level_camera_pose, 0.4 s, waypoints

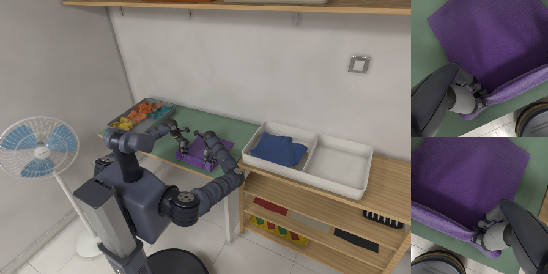R -96 1081 1182, -41 87 -28, 47 46 75, 1, tips 15 36 125, 22 52 126, 5 51 126, -13 47 121, -27 49 109. L -236 1082 1270, -8 87 -49, -47 -47 -75, 1, tips 14 -33 126, 22 -50 125, 4 -49 126, -12 -48 121, -28 -49 110. Base. Camera 1880, -6 60 80, 100 9 0
R476770545459587472547546575001t500500500i500500500m500500500r500500500l500500500 L441771567492587451453453425001t500500500i500500500m500500500r500500500l500500500 B500500500

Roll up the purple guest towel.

R477773547450575457541564565000t501520493i499490496m500494497r500501500 L442773569483575436459435436000t502485496i499507497m500504498
